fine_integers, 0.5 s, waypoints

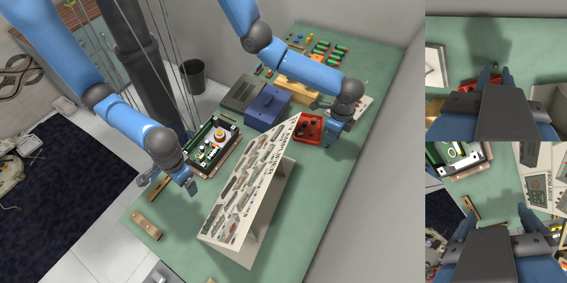R 445 -97 142, 0 0 -100, 96 28 0, 94. L 556 457 61, 14 4 -99, 24 -97 0, 28. Base. Camera 761 -100 780, -51 21 -83, 50 86 -9
44519,-9690,14203,18873,25075,-58,9363,55614,45721,6078,-30911,-3732,-2179,2752,0,0,0

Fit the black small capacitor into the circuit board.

44503,-9711,14232,18872,25075,-56,9363,55760,45671,2546,-30912,-3727,-2180,2752,2,-9,0
